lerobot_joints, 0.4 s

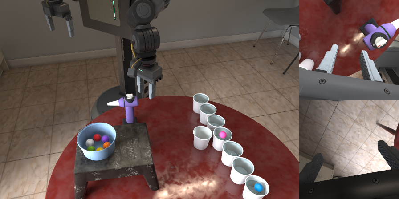R joints 150 -12 -131 93 -28 56 -156, 455 41 297, 0 0 -100, 0 100 0, 110. L joints -37 138 17 91 -57 36 -66, 512 509 189, 0 0 -100, -20 -98 0, 44. Torso joints 569. Camera 1097 883 734, -65 -40 -64, -52 85 0
{"right_j1.pos": 149.8, "right_j2.pos": -11.6, "right_j3.pos": -131.1, "right_j4.pos": 92.6, "right_j5.pos": -28.0, "right_j6.pos": 55.6, "right_j7.pos": -155.7, "right_grip.pos": 100, "left_j1.pos": -37.4, "left_j2.pos": 138.5, "left_j3.pos": 16.6, "left_j4.pos": 91.3, "left_j5.pos": -56.7, "left_j6.pos": 35.5, "left_j7.pos": -65.7, "left_grip.pos": 40, "t1.pos": 568.8}

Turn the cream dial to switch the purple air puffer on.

{"right_j1.pos": 149.7, "right_j2.pos": -11.5, "right_j3.pos": -131.1, "right_j4.pos": 92.8, "right_j5.pos": -28.0, "right_j6.pos": 55.3, "right_j7.pos": -155.6, "right_grip.pos": 100, "left_j1.pos": -39.1, "left_j2.pos": 138.8, "left_j3.pos": 23.2, "left_j4.pos": 93.8, "left_j5.pos": -60.1, "left_j6.pos": 33.8, "left_j7.pos": -80.7, "left_grip.pos": 40, "t1.pos": 570.5}
